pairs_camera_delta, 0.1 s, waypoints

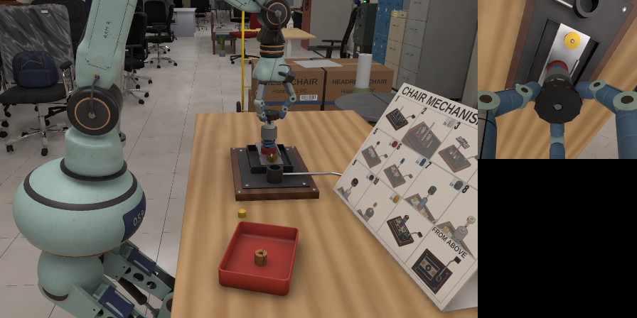R 82 -120 1063, 0 92 40, -100 -2 6, 45, tips 0 -29 146, 26 16 146, -27 15 146. Base. Camera 1304, 0 -92 -39

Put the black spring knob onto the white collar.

position x=+0 y=+5 z=+2 grip=-14 thumb thumb_x=+0 thumb_y=+17 thumb_z=-6 index index_x=-21 index_y=-12 index_z=-9 middle middle_x=+20 middle_y=-12 middle_z=-8 | base forward=+0 left=+0 turn_left=+0.0
